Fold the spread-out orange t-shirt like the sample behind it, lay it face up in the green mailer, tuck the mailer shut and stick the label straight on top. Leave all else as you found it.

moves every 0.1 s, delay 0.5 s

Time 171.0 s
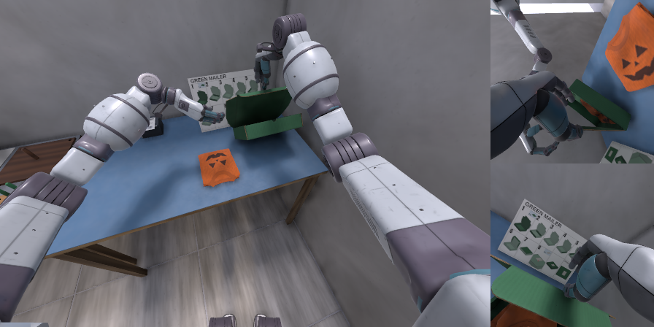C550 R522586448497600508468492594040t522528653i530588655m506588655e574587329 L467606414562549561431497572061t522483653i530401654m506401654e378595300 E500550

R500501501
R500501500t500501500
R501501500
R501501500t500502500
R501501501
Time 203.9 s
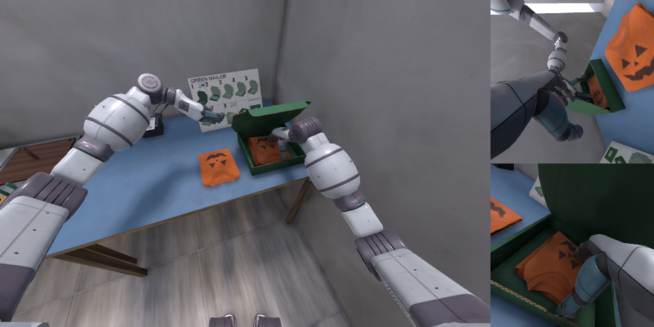C550 R543650401498600506468494595119t522487651i530630653m506630654e602634277 L467606414562549561431497572061t522483653i530401654m506401654e378595300 E500550

R500500500
Rt499497500
Rt499497499
hold
hold
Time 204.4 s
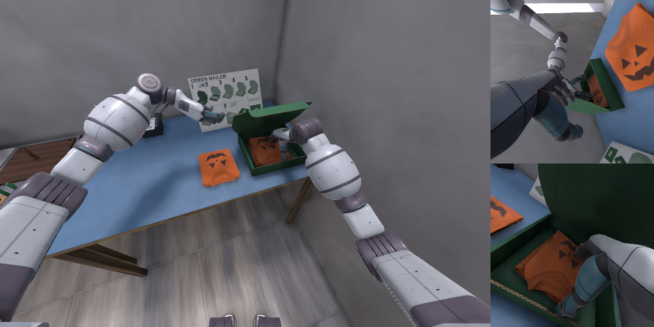C550 R543650400498600505468494595119t522488652i530630653m506630654e602634277 L467606414562549561431497572061t522483653i530401654m506401654e378595300 E500550

hold
Rt500498500
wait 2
Rt500499499
hold
Lt500502500i500498500m500498500
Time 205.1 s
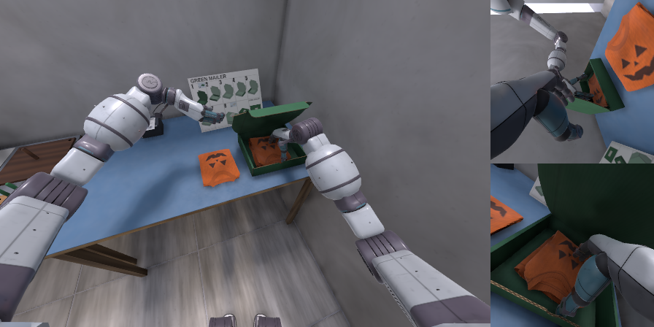C550 R543650400498600505468494595119t521487652i530630653m506630654e602634277 L467606414562549561431497572061t522483653i530401654m506401654e378595300 E500550

Rt500499500 L500500499t500506500i500494500m500494500
R500499501 L500500498t500509500i500491500m500491500
R499498502t499500500 L501500496500499500500t500511500i500489500m500489500
R499496503 L501500494501498499500t500511500i500489500m500489500
R498495504t500501500 L501501492502498499500t500511500i500489500m500489500
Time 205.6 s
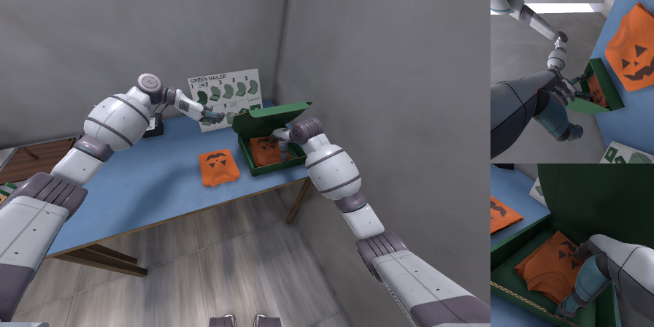C550 R543650400498600505468494595119t522486651i530630653m506630654e602634277 L467606414562549561431497572062t522483653i530401654m506401654e378595300 E500550

R499494504501500500500 L501501491502498499500t500511500i500489500m500489500e490503489
R499492502502500500500 L502501491502497499500t500510500i500490500m500489500
R500491500503500501500 L503502489502496499500t500511499i500491500m500489500
R500488499504500502500 L504502487502496499500t500508499i500493499m500492500
R501486498505500502500 L505501486503495499500t500505499m500495500
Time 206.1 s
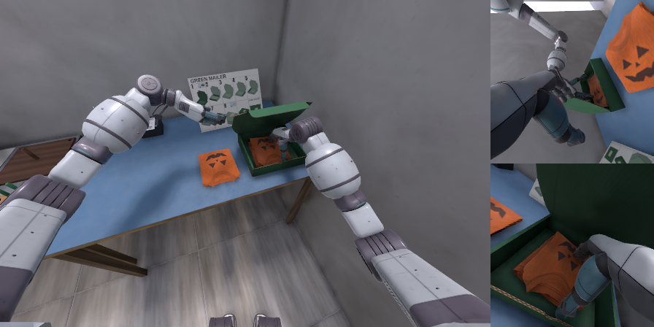C550 R543649401498600505468494595119t521486651i530630653m506630654e602634278 L467606412561548563429497571092t521498653i530385655m506385654e376596297 E500550

R501485498505500502500 L505502485503495498500
R502484498506502504500 L506502485504495498500
R504486497505505508500 L506503485504494498500
R506487496505507512500 L508502485504494498500
R508488496505509515500 L509501485504494498500e490503483
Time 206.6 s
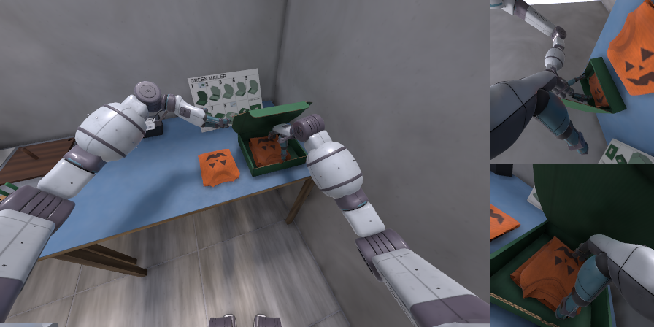C550 R543644401496599511468489594119t521487651i530630653m506630654e603634277 L469607407557545569424496565119t521513652i530371654m506371655e371598290 E500550

R510489495505510516500 L509501486504494498500
R513490495505510516500 L508502487503494498500
R514490495505510515500 L509502487503495498500
R516490495505510515500 L509501487504495498500
R516491495505510515500 L510501488504494498500
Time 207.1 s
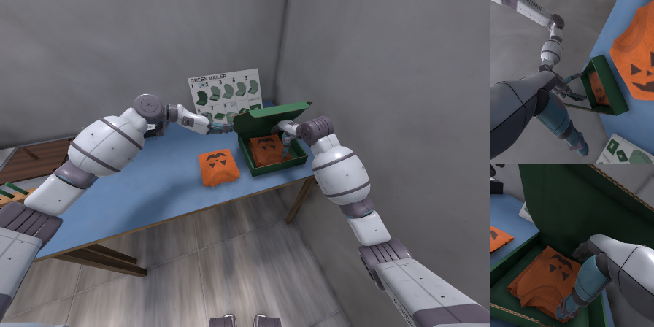C550 R545636400483596521480476595119t521487651i530630653m506630654e603638270 L472607400551538577418494557119t521514652i530370654m506370655e366602281 E500550

R516492495505510515500 L512502488504494498500
R516492496505510515500 L514500489504494498500
R516492497505510515500 L515501490504494499500
R515492498505510515500 L516501491503494499500
R513492499505510515500 L518501492503494498500
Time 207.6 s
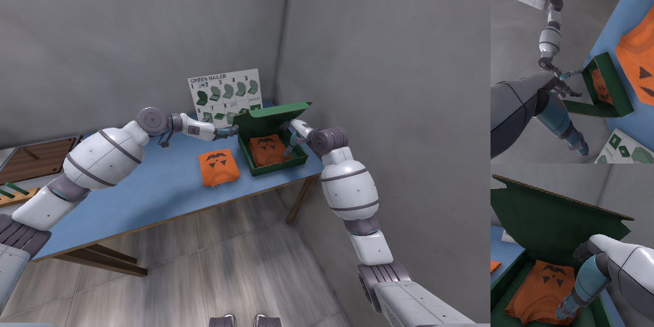C550 R551631398462586533504466594119t521487651i530630653m506630654e599645257 L476608394543532584412494548119t521514652i530370654m506370655e363603274 E500550

R511492501505510515500 L519501492504494498500
R509492503505509515500 L519501493504494498500
R509491504505509515500 L519501494504495498500
R509492505504510514500e481506494 L518500496504494498500
R509493506504510514500e489504494 L519501497504494498500
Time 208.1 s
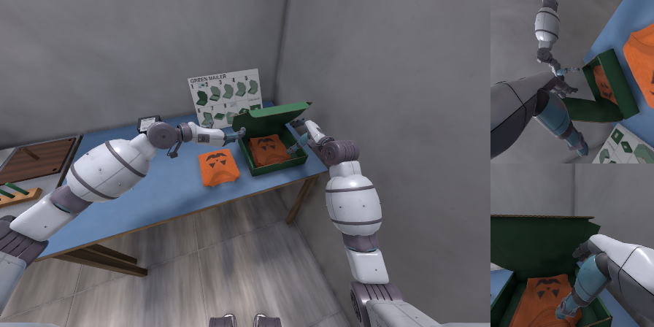C550 R558625397448571548529462588119t521487651i530630653m506630654e590651247 L484608389535525590408493537119t521514652i530370654m506370655e363606272 E500550

R509491506505509514500e493503496 L518501498504494498500
R509491507505509515500e489503497 L515501500504494499500
R508491507505509514500e486503499 L513501502504494499500
R507490508505509514500e482503500 L511500503504493498500
R507492508505510514500e479503501 L509501504503493498500
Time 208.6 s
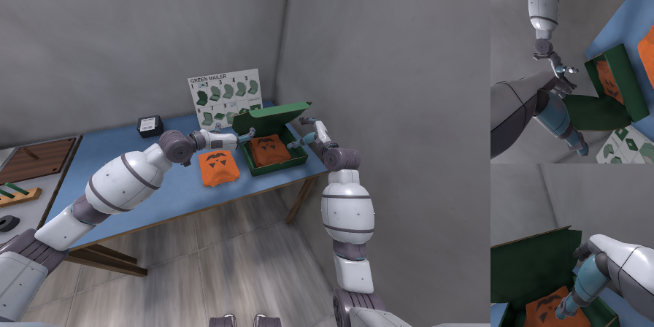C550 R563620400441552562552466578119t521487651i530630653m506630654e580655244 L493608387526518595404494528119t521514652i530370654m506370655e372618270 E500550

R507492508505510514500e476503503 L509501504504493498500
R506493507504509514500e473503504 L509500505504494498500
R505494507504509514500e471502505 L509501505504494498500
R504493508504509513500e471501506 L508498506504494499500
R503494509504508511500e473500508 L509500505504494499500
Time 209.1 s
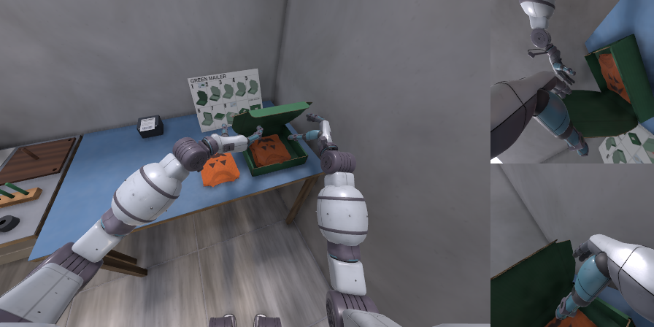C550 R567615404441532574571476567119t521487651i530630653m506630654e573656243 L499608388516512598402496517119t521514652i530370654m506370655e387633265 E500550

R502495510503506509500e477499510 L509500505503494498500
R500495511502504507500e480498512 L507499505503494498500
R497495513502504506500e482497513 L507499505503494498500
R496496513502504505500e483497513 L505500505503495499500
R495497512501503504500e484497512 L503499507
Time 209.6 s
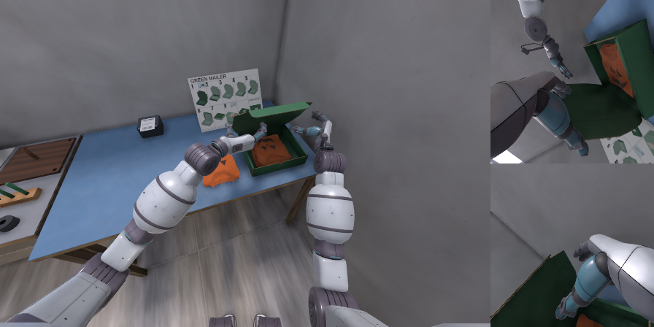C550 R570611408447513584584489554119t521487651i530630653m506630654e561657246 L502607391507505600400497507119t521514652i530370654m506370655e403643261 E500550

R496497511501502503500e487497511 L499499508
R495497510501502503500e490497509 L498499509
R496498508501502503500e493497507 L497500509
R497499506e496498505 L497499509
R499500504500501502500e500499504 L498499507
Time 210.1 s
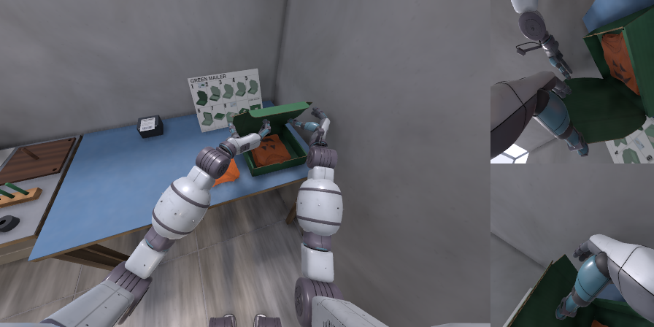C550 R569608414452505588588496548119t521487651i530630653m506630654e552656252 L505607393498500600400500498119t521514652i530370654m506370655e416649258 E500550

R499500503500501501500e503500502 L499499504
Re504500501
R500499501
hold
hold
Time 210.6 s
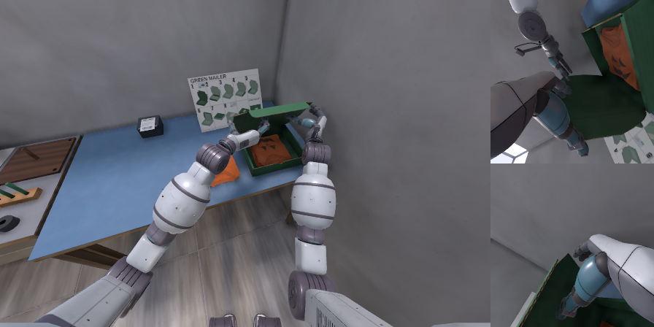C550 R568607418454502589589500546119t521487651i530630653m506630654e550655255 L504606398498500600400500498119t521514652i530370654m506370655e415647262 E500550

hold
Rm500514496
hold
Rm500512497
Rm500506499
Rm500504500
Rm500504500 L500500501
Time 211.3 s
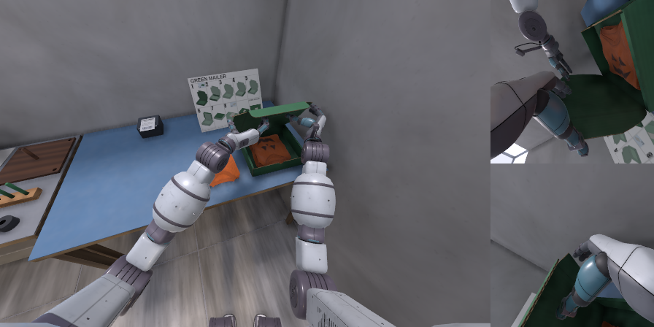C550 R568607419455501589589500545119t521487651i530630653m506631654e551655255 L503606398498500600400500498119t521514652i530370654m506370655e415647262 E500550

Rm500504500
Rm500504500
hold
hold
Re504500499
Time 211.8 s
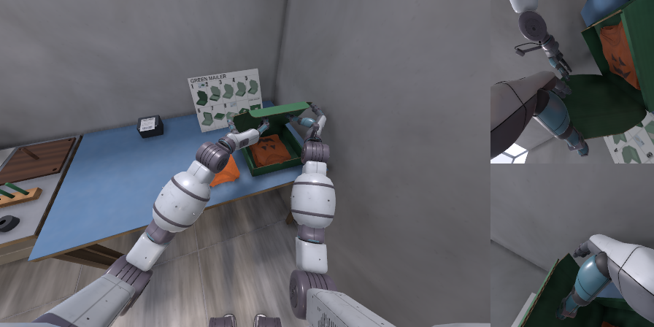C550 R568607419455501589589500545119t521486651i530630653m506648651e551655255 L503606398498500600400500498119t521514652i530370654m506370655e414647262 E500550

R501500501e508500499
R501500502e510500500 L499499501
R500500503e508500501 L499499502
R500500503500501500500e504500502 L499498503
R500499504 L499498503
R500499504 L499498503
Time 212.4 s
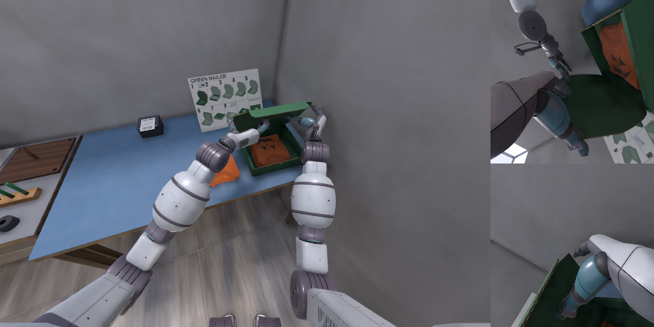C550 R568607419455501589589500545119t521486651i530630653m506652651e552655255 L503606398498500600400500498119t521514652i530370654m506370655e414647262 E500550

R499498505 L500498504
R498499505500501500500 L501499504500499500500
R498497505e499498505 L501499504
R498497504e504499503 L501499504
R499497503e508499502 L501498503
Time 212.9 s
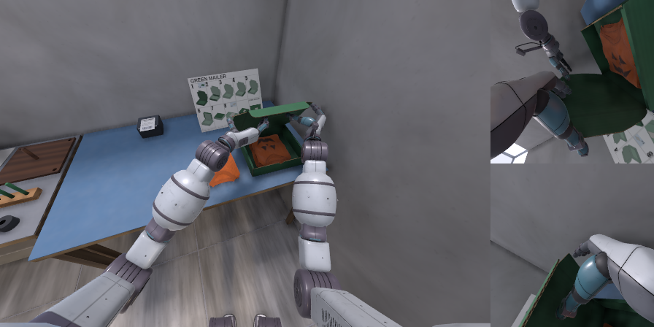C550 R568606421455501590590500545119t521486651i530630653m506652651e554654257 L503605400498500600400500498119t521514652i530370654m506370655e414646263 E500550

R498500501e507500501 L503500502
R497500500e508500500 L502500501
R497500500e508500499 L502500501
R497499499e507500499 L502499501
R497500499e508500498 L503500501
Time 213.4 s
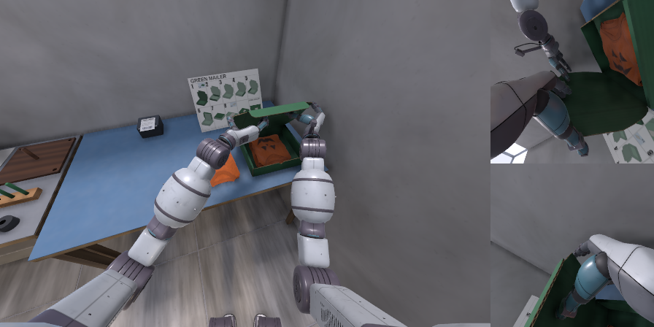C550 R567606423456501590590500544119t521486651i530630653m506652651e554654259 L503605402497500600400500497119t521514652i530370654m506370655e416646265 E500550

R497501498e509501498
Re509500499 L502500500
R499500499e509500499
Re507500500
R499500500
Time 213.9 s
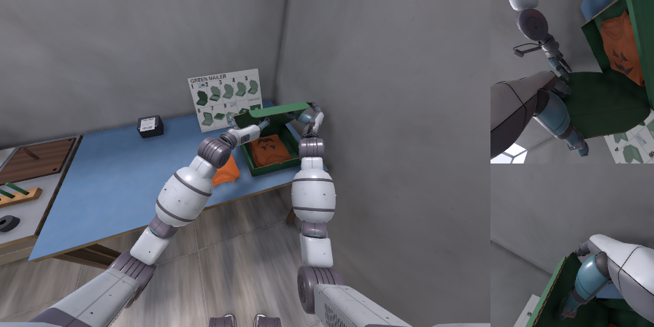C550 R566606423456501590590500544119t521486651i530630653m506652651e558654258 L505605402497500600400500497119t521514652i530370654m506370655e417646266 E500550

Ri500499501
Lt501498501
hold
R500500500500501500500e502499500 Lt501497501
R501501500e506499499 L499500500
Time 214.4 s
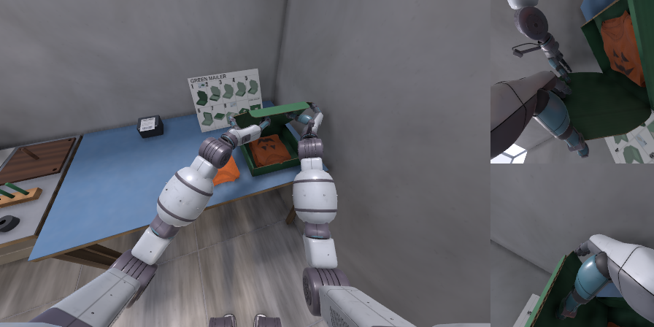C550 R565606422456501590590500544119t521486651i530631653m506652651e561654258 L505605402497500600400500497119t521515651i530370654m506370655e417647265 E500550

R502501500500501500500e505500499
R501502499500502500500e499501499 Lt500497501
R500501499500503500500e496501499
R499501499500503500500e497500499
R498501500e501500500
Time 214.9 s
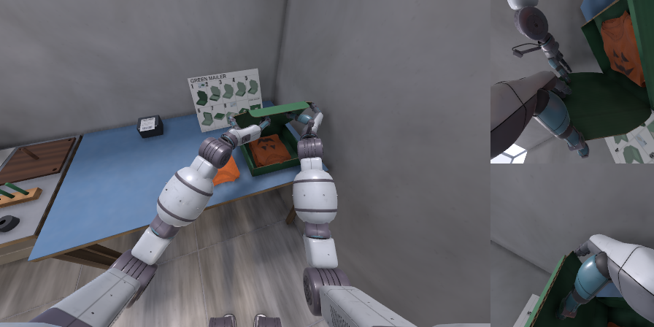C550 R565606422457501590590500543119t521486651i530631653m506652651e562654258 L505605402497500600400500497119t522514652i530370654m506370655e417647266 E500550

R498501500e505500499 L501500500
R498500499e507500499 L502500500t500498500
R498500499500501500500e506500499 L503500501500499500500
R497501499500502500500e503500499 L503501501500498500500
R497502498500503500500e499500499 L503502500500497500500t499498501
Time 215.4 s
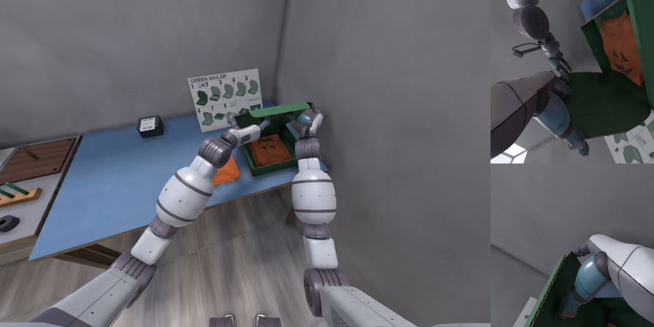C550 R565606422460501592592500540119t521487651i530631653m506652651e562654257 L505605402497500600400500497119t522513652i530370654m506370655e417646266 E500550

R497502498500503500500e497501498 L504502499500497500500
R496502497500503499500e495501498 L504502499500496500500
R497502497e498501498 L504502499
R497502496500501500500e504501497 L505502498t500494502
R498503495e513501495 L504503497t500492502
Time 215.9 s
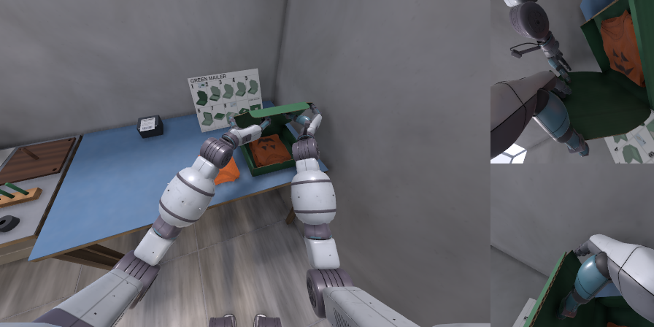C550 R565607421463501593593500537119t521487651i530633652m506652651e564654257 L505605402495500600400500495119t521516651i530370654m506370654e421648265 E500550

R499503493500498500500e520500493 L505503495500501499500t500491503
R500504492500497500500e525499492 L505503494500502499500t501490503
R500504492500496500500e528498491 L506503493500503500500t501489503
R498503492500496500500e525498492 L505502494500504500500
R498502494500496500500e519499493 L505502495t501487504
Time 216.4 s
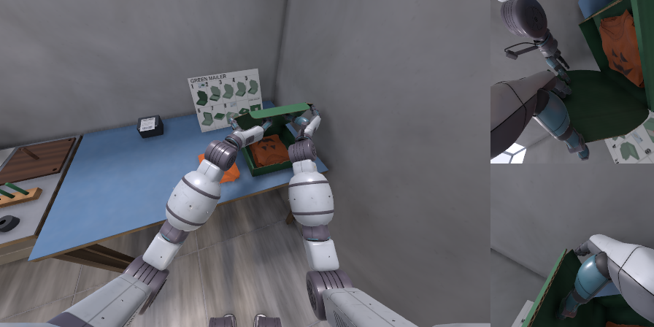C550 R564607420466501594594500534119t521486651i530636651m506652651e566654256 L507606401492500600400499492119t521518650i530370654m506369654e426650262 E500550

R498503495e511500495 L504502497500503500500t501486504
L504501498
Lt501484504
Lt501484504
Lt501484504
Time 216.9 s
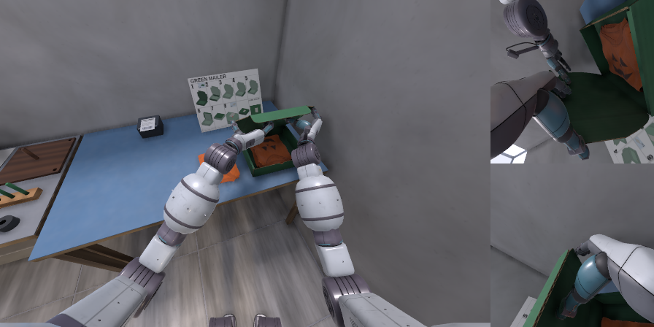C550 R565609416461501592592501539119t522486651i530639650m506652651e577653252 L508608398496500600400500496119t521519650i530370654m506370654e422650261 E500550

Lt501484504
Lt501485504
Lt501486503
Lt502490502
Lt500505499
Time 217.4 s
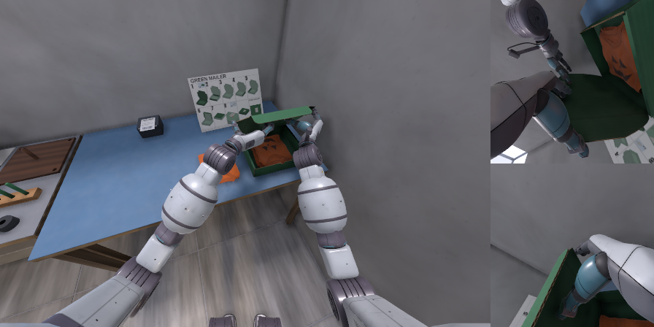C550 R565609416460501592592501540119t522486651i530640649m506652651e578653251 L508608398497500600400499497119t521515651i530370654m506370654e421649261 E500550

Lt500508498
Lt500509498
Lt500506499
hold
hold
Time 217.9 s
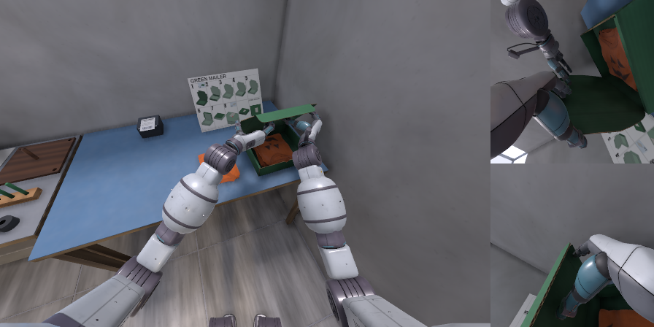C550 R564609416460501592592501540119t521487652i530630653m506652651e578653251 L509608398497500600400500497115t522506654i530370654m506370654e421649261 E500550

hold
R501500500t500502501i500498500m500480504 L499500500t500493501i500502501m500503500
R503500500t500500501i500499500m500482504 L498500499t500490501i500506501m500506500
R505500500i500501500m500484503 L496500499t499488501i500509501m500509500
R507501500t500499500m500493501 L495500498t499489500i500510500m500510500
R510501500m500496500 L492500498500501500500t500489500i500510500m500511500
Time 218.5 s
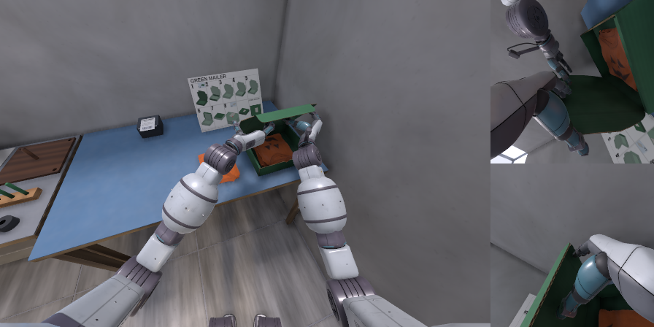C550 R564609416460501592592500540119t521487652i530630653m506652651e578653251 L509608398497500600400500497119t522514652i530370654m506370654e421649262 E500550

R511501501 L491500498t500495500i500510500m500511500
R511500502 L489500498500501500500t500496500i500504500m500505500
R511501502 L490500498500501499500i500504500m500505500
R511500503 L491499498500502499500t500496500i500499500m499500500
R510500503 L492499499t500491500i500503500m500502500
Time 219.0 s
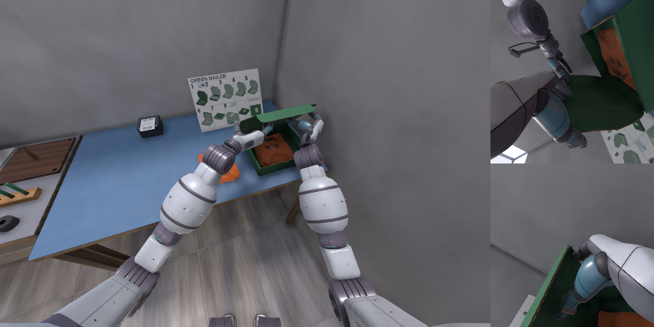C550 R567610416460501592592500540119t521486652i530630653m506631655e580653251 L507608397498500600400500498093t521497653i530384655m506382654e418649261 E500550

R508500504 L492499500t500499500i500502500m500502500
R506501504500499500500e510496502 L493501501500501500500t500498500
R505500505e511496503 L495500502500502500500t500504500
R504497505 L497499503t500503500
R501495508500499500500 L498500503500502501500
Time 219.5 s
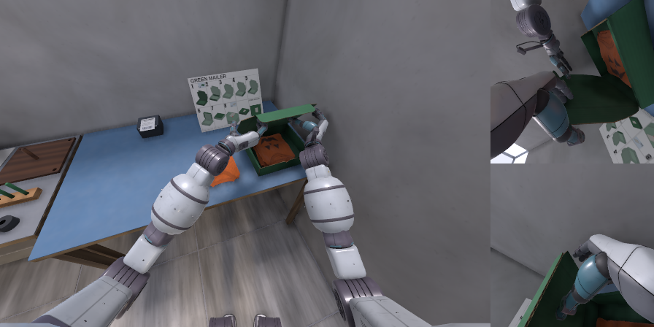C550 R572610417460501592592500540119t521486652i530630653m506630655e583652252 L503607396500500600400500500082t521492653i530389655m506389654e410646261 E500550

R499489512500498500500 L498498503
R497486515500498500500 L497498504500502500500
R496487514500498500500 L498499504
R495488512500497500500 L498498504500502500500
R496491508500497500500 L499497503500502500500
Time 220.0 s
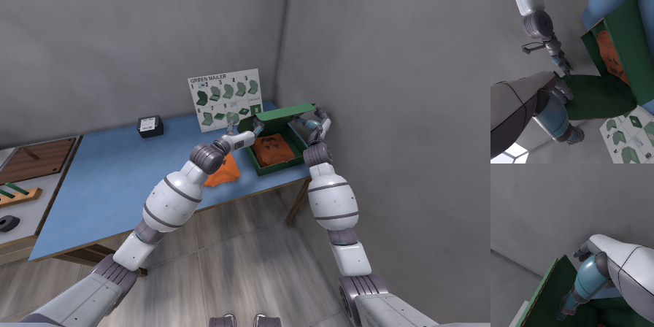C550 R574609419459501591591500541119t521486652i530630653m506630655e587650254 L500607397502500600400500502080t521492653i530391655m506391654e405643263 E500550

R499493505500496500500 L498497504500502500500
R499496503500496500500 L499498503
R500497502500496500500 L500497503500501500500
R499499501500497500500 L501497502500501500500
R500499500500498500500 L500498502500501500500
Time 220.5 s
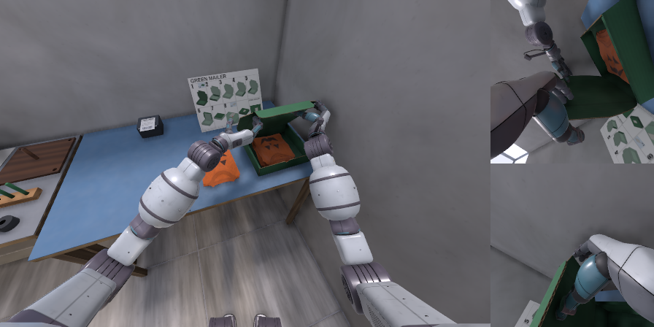C550 R572603425455501589589500545119t521486652i530630653m506630655e591647261 L499606399505500600400500505080t521492653i530391655m506391654e400640266 E500550

hold
R500499500500499500500 L500500501
R500500500
hold
hold
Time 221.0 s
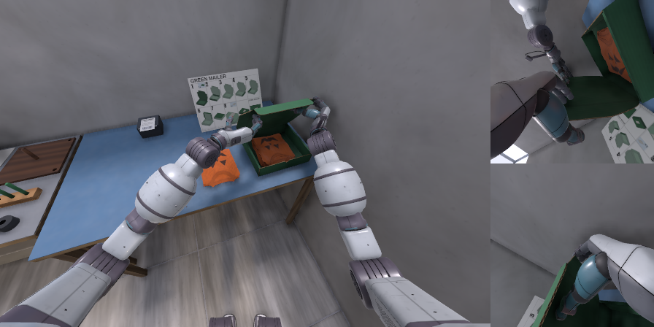C550 R572602427450501587587500550119t521486652i530630653m506630655e596644262 L499605400507500600400500507080t521492653i530391655m506391654e398637268 E500550

hold
hold
hold
hold
hold
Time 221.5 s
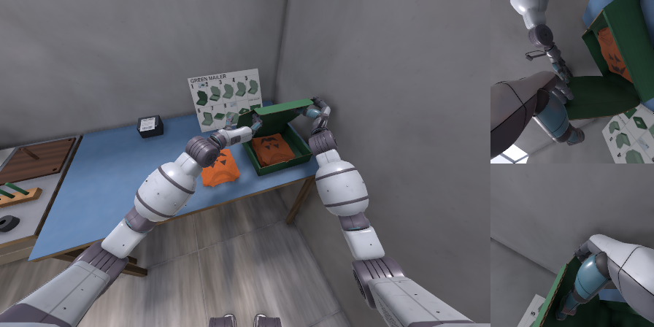C550 R572601427449501586586500551119t521486652i530630653m506630655e597644262 L499605401507500600400500507080t521492653i530391655m506391654e397637269 E500550

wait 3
R502500500500499500500t500507501i500495501m500498500
R503499501500497500500t500510501i500491501m500494500
R504499501500496500500t500512501i500489501m500491500
R503499501t500511500i500490500m500490500
R501500501499497500500t500511500i500490500m500489500
R500499501499496500500t500505500i500496500m500489500
R501499500500496500500t500505500i500496500m500501500
R500501499500496500500t500507500m500501500
R499501499500496500500t501516500i500491500m500498500e516491499
R499499499500496500500t501524499i500486500m500491500
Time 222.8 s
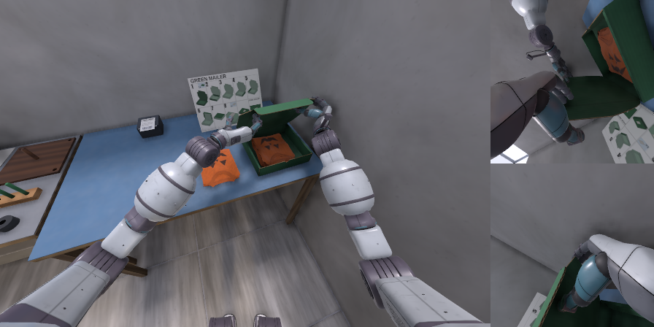C550 R572601427445501583583500555093t521503653i530614655m506618655e603641262 L499605401507500600400500507080t521492653i530391655m506391654e397637269 E500550

R500499499500496500500t500496500i501500500m500499500
R499500499500496500500t500498500i500501500m500500499
R499500500500497500500t500496500i500499500m500495499
R499500500500497500500t500494500i500501500m500494500
R499500499500496500500t500491500i500504500m500497501
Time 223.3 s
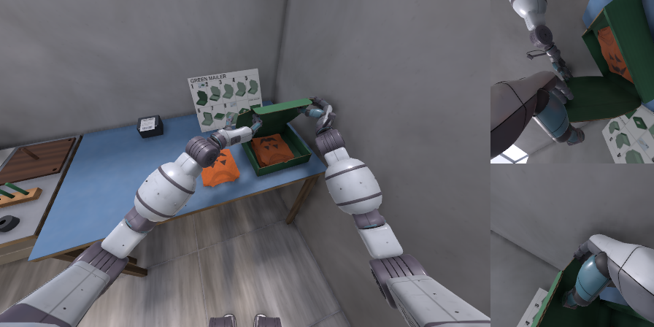C550 R572601427439501579579500561069t522519653i530604655m506613655e611637263 L499605401507500600400500507080t521492653i530391655m506391654e397637269 E500550

R499500499500496500500i500505500
R498500499
R497500499
R497499499
R497499499
